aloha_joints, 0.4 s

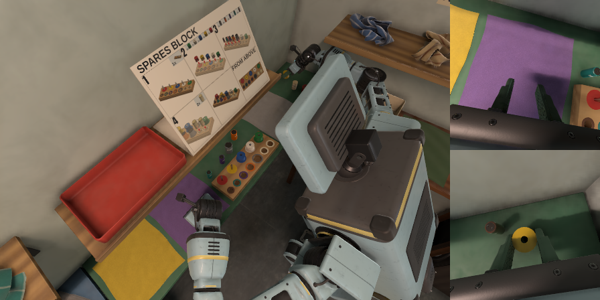R joints 113 73 -76 68 -92 58 -3, 621 -630 23, 53 -3 -85, -6 -100 0, 37. L joints 140 68 -100 122 73 -71 -126, 547 306 83, 50 -5 -86, -8 -100 1, 38. Torso joints 268. Base. Camera 235 456 969, 35 -41 -84, -82 -57 -6
[2.448, 1.178, -1.742, 2.130, 1.279, -1.232, -2.207, 0.35, 1.966, 1.280, -1.332, 1.183, -1.610, 1.011, -0.053, 0.33, 0.268, 0.000, 0.000, 0.000]

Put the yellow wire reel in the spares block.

[2.448, 1.179, -1.742, 2.131, 1.279, -1.232, -2.207, 0.35, 1.976, 1.369, -1.323, 1.369, -1.673, 1.014, 0.095, 0.24, 0.268, 0.000, 0.000, 0.000]
